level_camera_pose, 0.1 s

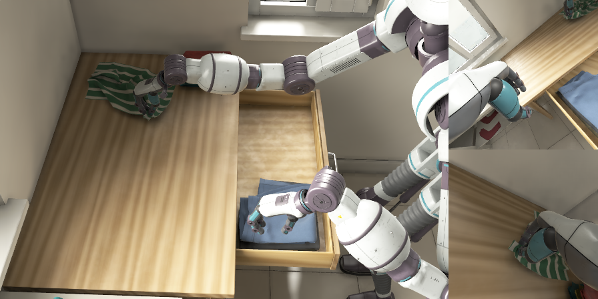R -273 1440 1512, 0 100 1, -92 0 38, 0, tips 23 51 152, 30 71 154, 6 70 154. L 151 1290 885, 0 100 0, 98 0 -19, 45, tips 22 -25 153, 30 -91 154, 6 -91 155. Base. Camera 1618, 1 74 67, 100 -1 0
R432860628500600501408500538000t500500500i500500500m500500500 L538822471500600500598500481045t500500500i500500500m500500500 B500500500

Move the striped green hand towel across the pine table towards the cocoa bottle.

R435860617500600500407500537000t502527488i499480492m500492496 L537822465500600500598500479045
